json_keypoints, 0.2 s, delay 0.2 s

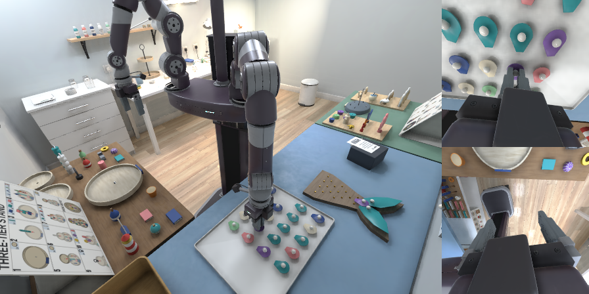R 260 -289 1099, 0 0 -100, 0 -100 0, 94. L 341 387 828, 0 0 -100, 97 -25 0, 12. Base. Camera 753 564 1489, -65 -49 -58, -55 83 -8
{"right": {"points": [260.2, -288.9, 1219.1, 260.0, -231.9, 1099.1, 260.0, -345.9, 1099.1]}, "left": {"points": [340.6, 386.7, 948.5, 356.3, 383.2, 828.5, 325.5, 391.3, 828.4]}, "base": [0.0, 0.0, 0.000]}

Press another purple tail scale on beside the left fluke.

{"right": {"points": [260.1, -289.1, 1219.0, 260.0, -232.0, 1099.1, 260.0, -346.0, 1099.0]}, "left": {"points": [339.5, 389.0, 970.8, 349.5, 387.0, 850.8, 330.1, 392.0, 850.8]}, "base": [0.0, 0.0, -0.001]}
